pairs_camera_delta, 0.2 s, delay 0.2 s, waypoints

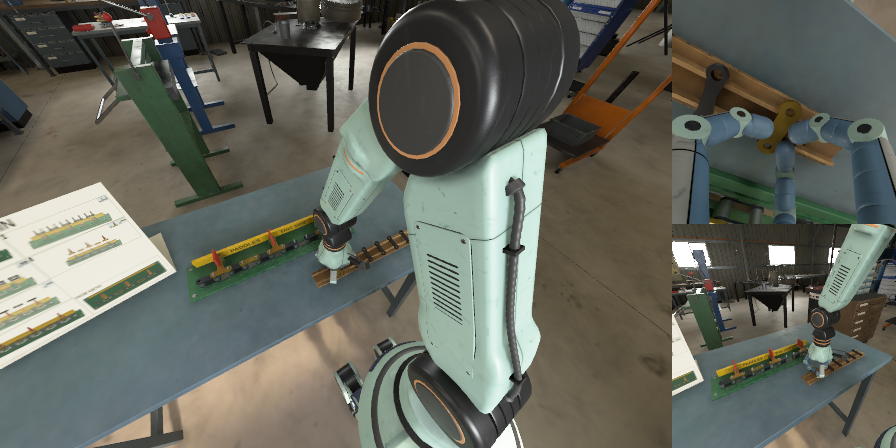R -4 139 688, 0 61 79, -89 36 -28, 14, tips 0 -19 133, 9 8 132, -11 8 131. Base. Head -28 52. Camera 643, 0 -62 -79

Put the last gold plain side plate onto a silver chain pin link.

position x=+0 y=-5 z=-6 grip=-13 thumb thumb_x=+0 thumb_y=+4 thumb_z=-2 index index_x=-2 index_y=-3 index_z=-2 middle middle_x=+2 middle_y=-3 middle_z=-1 | base forward=+0 left=+0 turn_left=+0.0 | head pan=+0.4 tilt=+0.0
